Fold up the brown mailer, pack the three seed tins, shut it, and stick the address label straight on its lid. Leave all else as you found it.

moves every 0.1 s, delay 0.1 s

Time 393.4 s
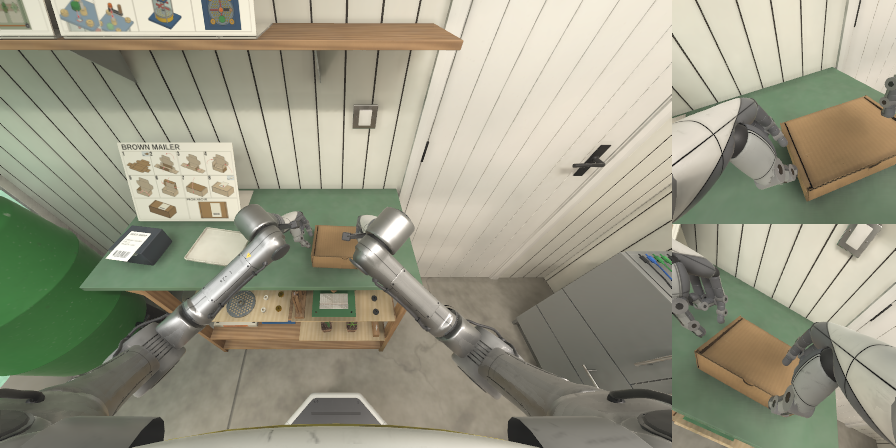C548 R524645351485599499497500600033t513517634i516585635m506547580r489544571e588641270 L476652365541591495493497400018t515473634i516425636m507453580r489457571e401634274 E500548

R552497484499489501500 L459488477502508505500
R552497485499489501500 L457493475502508506500
R551497486499489501500 L456494475501509506500
R552498486500489501500 L456494476501509505500
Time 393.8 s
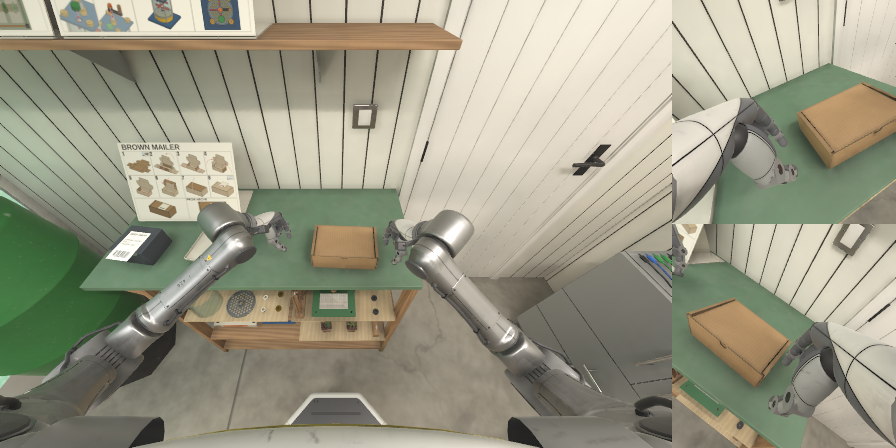C548 R547644345484599496480500598033t513517634i516585635m506547580r489544571e610635259 L458647356532594493481500402018t515474634i516425635m507453580r489457571e384627266 E500548

R552498486500489501500 L457494476502509505500
R549497486500490501500 L457494475502509506500
R545497487500491500500 L457494475501509506500
R535498490499493500500 L460495477501508505500
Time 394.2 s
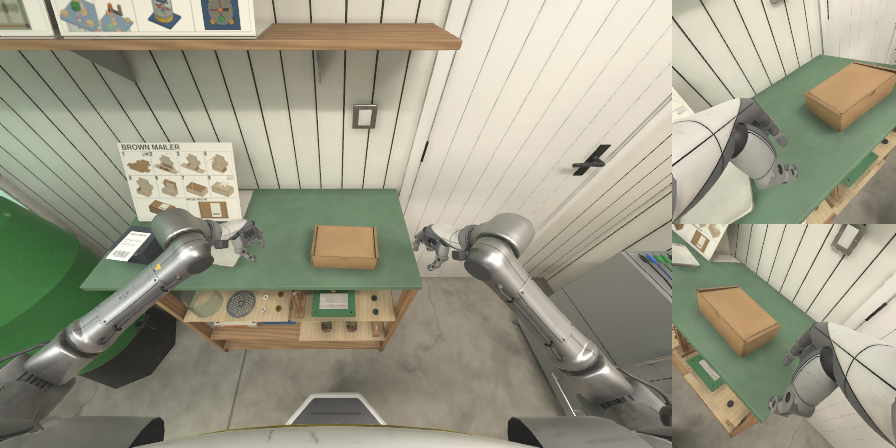C548 R569643339484599494464500593033t513517634i516585635m506547580r489544571e628624246 L438644345523597493468501405018t515474634i516425635m507453580r489457571e367615253 E500548

R523499494499495501500 L463496479501507504500
R512499497 L471497484501506504500
R504500498500499500500 L481497489501504503500
L490498494500502501500
